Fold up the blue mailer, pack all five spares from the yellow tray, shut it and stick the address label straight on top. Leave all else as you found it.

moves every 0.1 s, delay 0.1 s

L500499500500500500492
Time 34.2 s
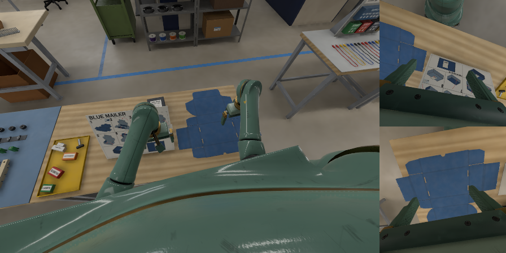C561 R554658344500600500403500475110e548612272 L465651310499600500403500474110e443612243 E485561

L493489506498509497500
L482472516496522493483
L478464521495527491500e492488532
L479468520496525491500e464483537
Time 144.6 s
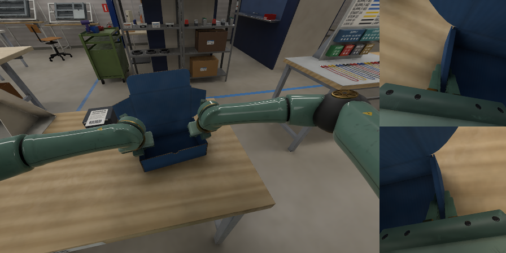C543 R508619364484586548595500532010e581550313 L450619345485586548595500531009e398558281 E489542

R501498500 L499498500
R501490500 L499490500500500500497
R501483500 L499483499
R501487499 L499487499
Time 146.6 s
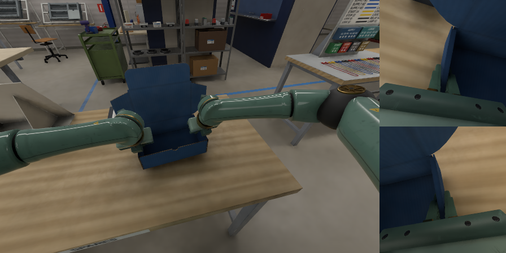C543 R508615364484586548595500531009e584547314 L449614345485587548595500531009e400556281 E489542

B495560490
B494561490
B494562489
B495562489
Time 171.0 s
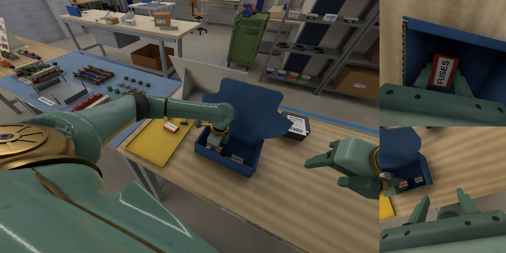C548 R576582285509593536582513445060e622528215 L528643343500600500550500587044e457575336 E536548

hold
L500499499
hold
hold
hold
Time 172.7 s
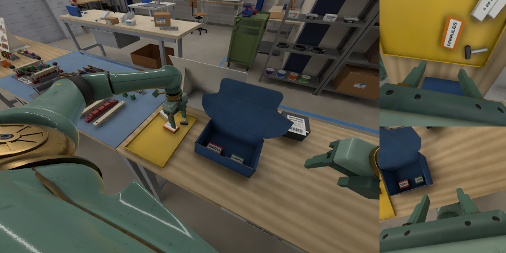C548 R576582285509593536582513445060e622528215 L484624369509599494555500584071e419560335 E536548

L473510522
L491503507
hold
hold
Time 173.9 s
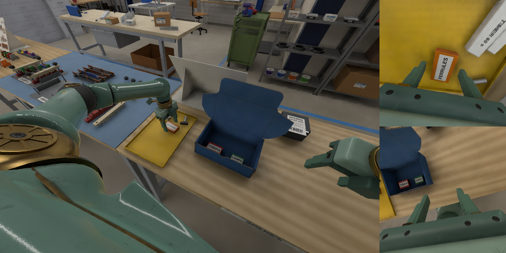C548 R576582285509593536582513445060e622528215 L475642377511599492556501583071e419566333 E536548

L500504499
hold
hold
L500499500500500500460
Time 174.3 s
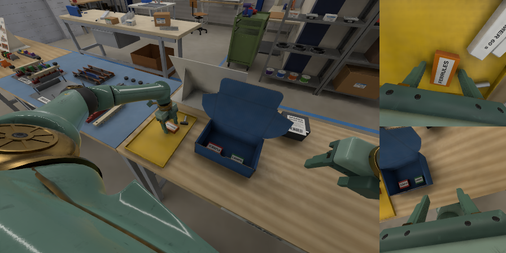C548 R576582285509593536582513445060e622528215 L475644377511599492556500583071e419567333 E536548

L500499500500500500460
L500500500500500500460
L500500500500500500490
L500500500500500500490
L500500500500500500490
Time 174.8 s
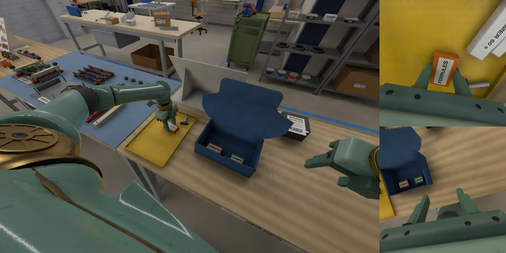C548 R576582285509593536582513445060e622528215 L475644377511599492556500583043e420567333 E536548

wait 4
L501473499500499500500
L504448496500497500500
L517448485500488500500
L533462473499479500500
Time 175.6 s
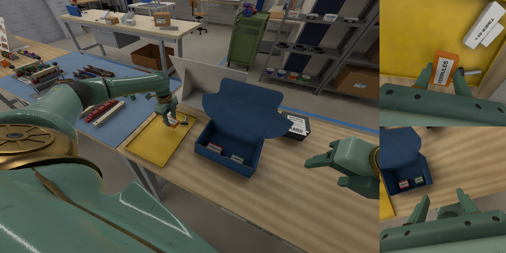C548 R576582285509593536582513445060e622528215 L477630375512599494552499586043e417563333 E536548

L545475467499473500500
L551485467499469500500
L555492471499468500500e531502513
L558496477500469500500
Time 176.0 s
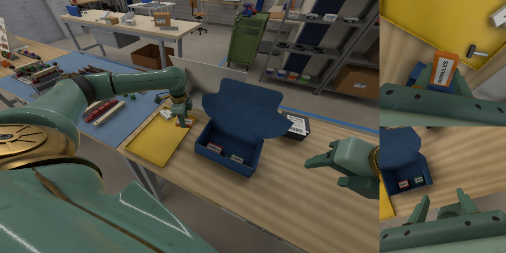C548 R576582285509593536582513445060e622528215 L497620362513599499512500599043e421560336 E536548

L559498481500469500500
L560499483500469500500
L560499483500469500500
L560499483501469499500
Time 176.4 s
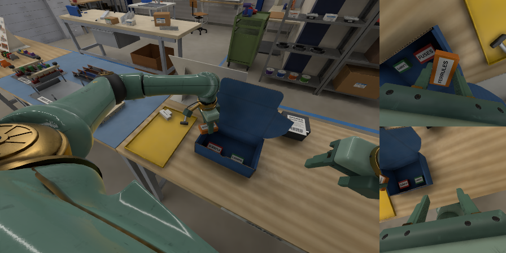C548 R576581285509593536582513445060e622528215 L523620354512599504465500594043e442562341 E536548

L559500484501469499500
L559500484501469499500
L559499484500469500500
L555499484500471500500
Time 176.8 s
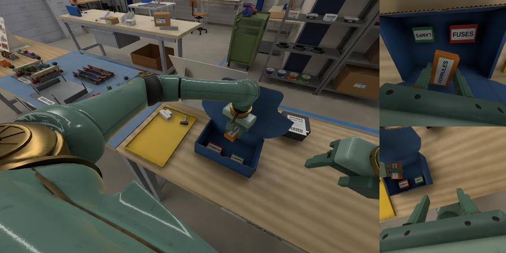C548 R576581285509593535582513445060e622528215 L549620347509599510426500567043e469561339 E536548

L534499490501482499500
L511499496
L500499500
hold
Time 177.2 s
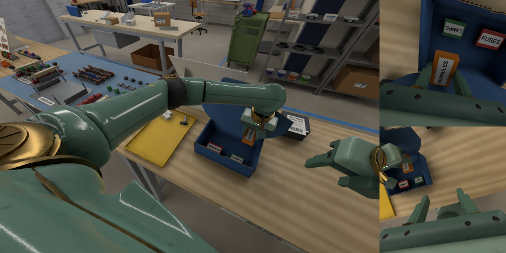C548 R576582285509593536582513445060e622528215 L562619343507599513413499550043e486560333 E536548

L500502500
L499514500
L498527500
L498532500
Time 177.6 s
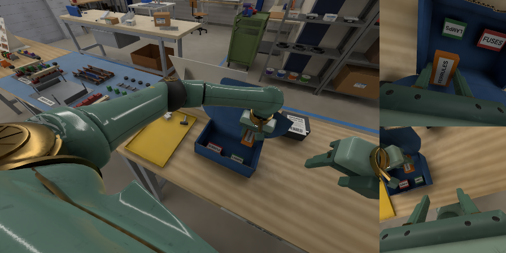C548 R576582285509593536582513445060e622528215 L561624343506599512413500550043e486561333 E536548

L499532500
L500532500
L500530499
L500522499
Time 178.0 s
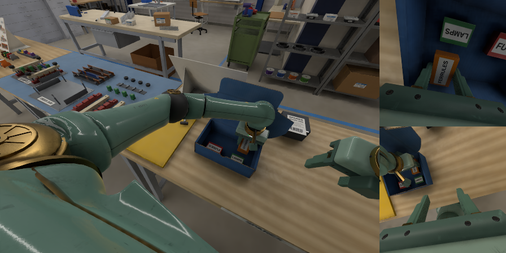C548 R576582285509593536582513445060e622528215 L561638343506599512413500550043e487569330 E536548

L500512500500500499514
L499505500500500500511
hold
hold
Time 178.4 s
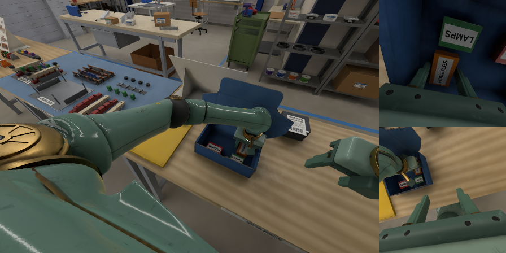C548 R576581285509593536582513445060e622528215 L561644343507599512413500550054e488572328 E536548

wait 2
L496472493
L489445486500499500500
L475442489500498500500e471469525
L460453497500497500497e461471525
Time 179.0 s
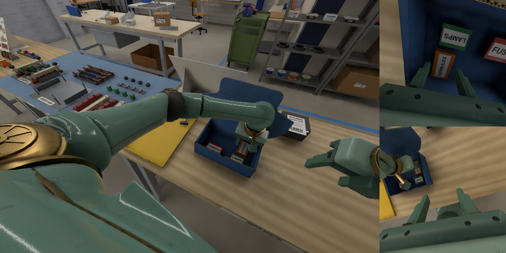C548 R576582285509593536582513445060e622528215 L560635341507599512413500550054e483567332 E536548

L447472507499496501500
L438488515499495501500
L434495518499495501500
L433496518499494501495
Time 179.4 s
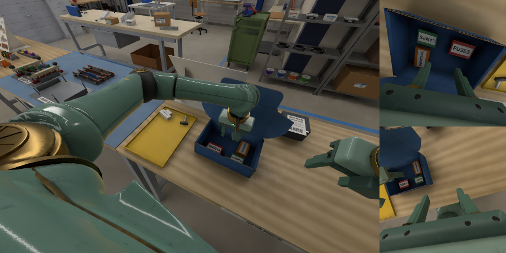C548 R576582285509593536582513445060e622528215 L538619343507599513410500544051e462559341 E536548

L434496518499494501500
L434497519499494501500
L434497519499494501500
L435497521499494501495
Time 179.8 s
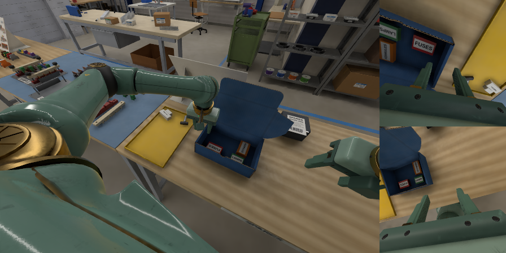C548 R576582285509593536582513445060e622528215 L509617351506599513407500537046e434555341 E536548

L444501530500494501500
L458507540500493501500
L485514551500493500500
L509519558500494500496
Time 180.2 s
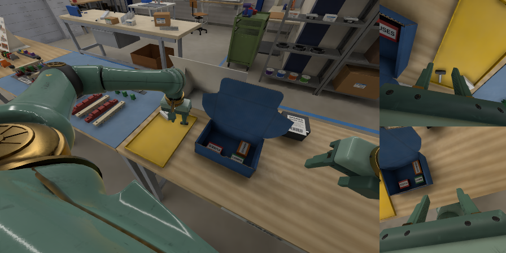C548 R576581285509593536582513445060e623528215 L486618365504599513404500528041e416553335 E536548

L522521560500494501500
L523520555501494500500
L514512533
hold
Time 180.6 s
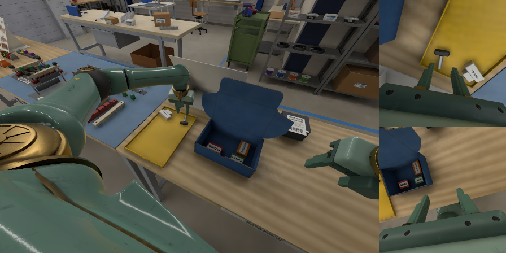C548 R576582285509593536582513445060e622528215 L492627389503599512402500518037e433559340 E536548

hold
L500499500
hold
L501500500
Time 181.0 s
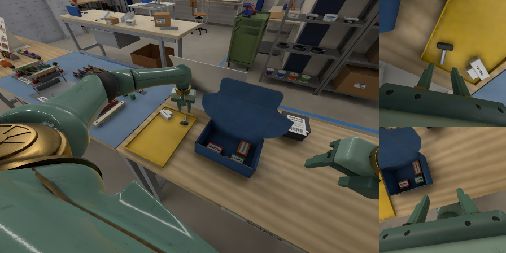C548 R576581285509593536582513445060e622528215 L493628392503599513402500518037e436560341 E536548

hold
hold
hold
hold
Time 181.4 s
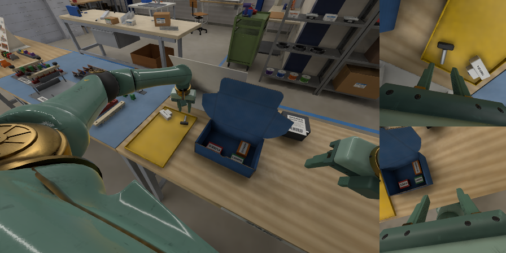C548 R576582285509593536582513445060e622528215 L493628392503599514402500518037e436560341 E536548

L500499499
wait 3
L500513498500499500500
L500527496500498500500
L500533497
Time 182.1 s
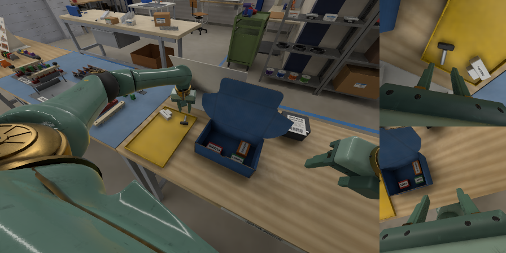C548 R576582285509593536582513445060e622528215 L493630392503599514401500517037e436561340 E536548

L499531498
L499522499
L500511499
L500504500
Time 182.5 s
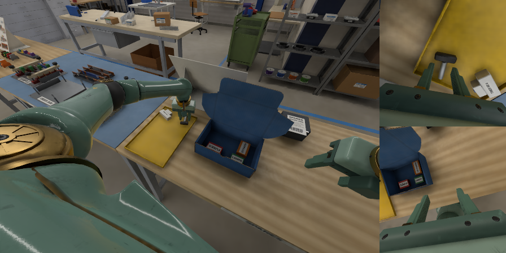C548 R576582285509593536582513445060e622528215 L493642391502599513401500516037e439566339 E536548

hold
hold
L500499499500499500463
hold
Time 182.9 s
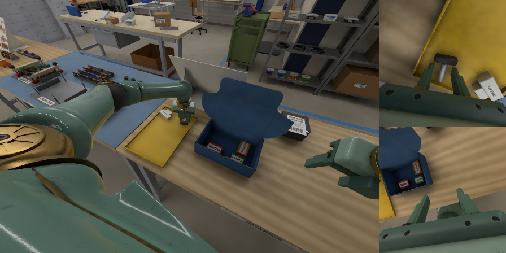C548 R576582285509593536582513445060e622528215 L493644391503599514401500516037e439567339 E536548

hold
hold
hold
hold
L500473499
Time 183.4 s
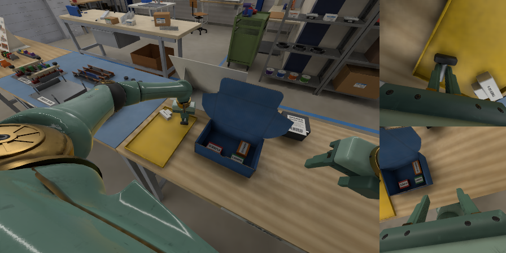C548 R576582285509593536582513445060e622528215 L493644391502599514401500515012e439567339 E536548

L500448494500501500500e484474505
L499448476500503500500
L500461457499506501500
L504474446499507501500
